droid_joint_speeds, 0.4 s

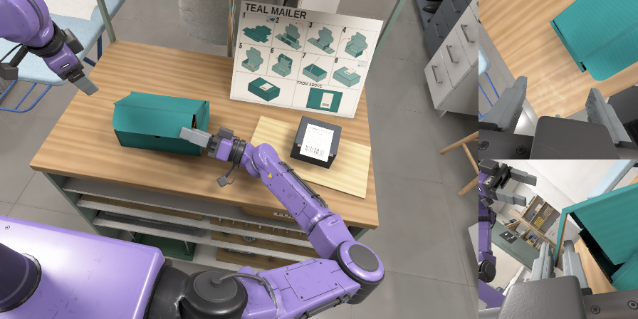R joints 51 61 109 105 16 -53 -58, 484 -80 130, 10 98 16, 76 3 -65, 16. L joints 146 43 61 111 -41 -94 45, 490 157 264, 38 1 -93, -63 -73 -26, 76. Torso joints 664. Camera 13 -270 749, 56 6 -83, 18 -98 6

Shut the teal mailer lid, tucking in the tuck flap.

[0.39, 0.44, -0.21, 0.14, -0.03, -0.07, 1.29, 0.84, -0.37, -0.69, 0.31, -0.72, 0.18, -0.17, -0.65, 0.19, -0.001]
